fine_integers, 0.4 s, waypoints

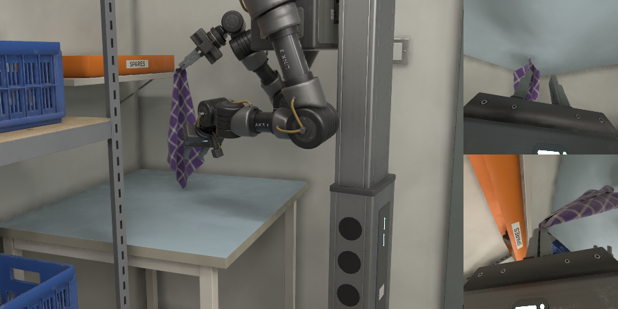R 503 -50 1207, 69 39 -61, -49 -38 -79, 2. L 378 85 944, 62 -39 -68, 62 78 12, 36. Base. Camera -532 1389 1236, 50 -85 -18, -86 -51 -1
50289,-5016,120749,-20396,10738,-6135,178,37768,8453,94409,8232,21809,-1960,3618,0,0,0

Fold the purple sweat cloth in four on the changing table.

50361,-4702,120757,-22242,8234,-7020,79,37768,8448,94409,8233,21811,-1961,3618,5,0,-2
